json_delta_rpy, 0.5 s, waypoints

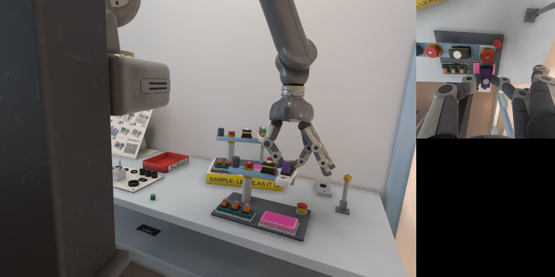R 381 -352 180, -4 -3 -100, -23 -97 4, 13, tips 0 -19 175, 30 107 171, 0 17 177, -30 101 174. Base. Camera -338 -290 385, 95 22 -21, 23 -97 4

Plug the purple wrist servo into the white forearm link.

{"arm": {"position": {"x": 0.3, "y": -0.5, "z": -11.0}, "grip": 0.00, "thumb": {"thumb_x": 0.0, "thumb_y": 19.7, "thumb_z": -8.6}, "index": {"index_x": 0.0, "index_y": 1.3, "index_z": -0.6}, "middle": {"middle_x": 0.0, "middle_y": -30.9, "middle_z": -14.9}, "ring": {"ring_x": 0.0, "ring_y": -0.2, "ring_z": 0.1}}}
